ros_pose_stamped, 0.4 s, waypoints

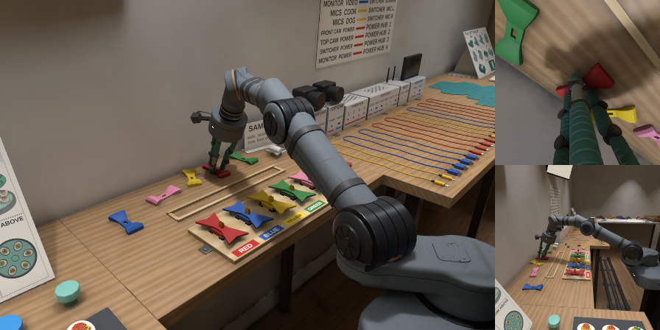R 782 -59 880, 40 -3 -92, -92 7 -40, 29. Base. Camera -52 613 1383, 65 -63 -43, -69 -72 0
pose: {position: {x: 0.7818, y: -0.0585, z: 0.8801}, orientation: {x: -0.666, y: 0.718, z: -0.149, w: 0.138}}
gripper: {position: 0.0288}
base: {forward: 0.0000, left: 0.0000, turn_left: 0.000}

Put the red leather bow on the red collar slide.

pose: {position: {x: 0.7824, y: -0.0582, z: 0.8796}, orientation: {x: -0.670, y: 0.714, z: -0.148, w: 0.137}}
gripper: {position: 0.0213}
base: {forward: 0.0001, left: 0.0006, turn_left: 0.000}
